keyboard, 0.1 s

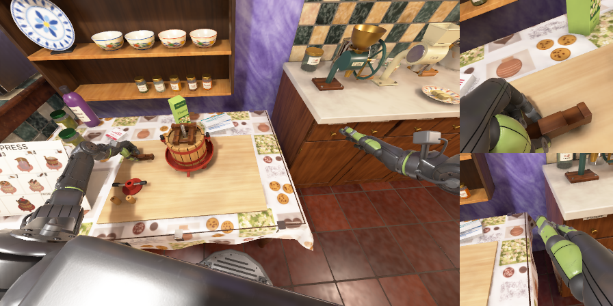R 331 389 299, -63 74 22, 32 -1 95, 28, tips 55 104 74, 26 141 100, 5 154 102, -18 145 97, -40 123 85. L -461 639 490, 35 93 5, 12 1 -99, 9, tips 15 -30 125, 15 -64 126, 6 -43 74, -10 -40 66, -22 -39 60. Base. Camera 674, 0 78 63, 100 0 0

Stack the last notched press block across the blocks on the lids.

L> x9 thumb 1 -6 -3 index 1 5 -3
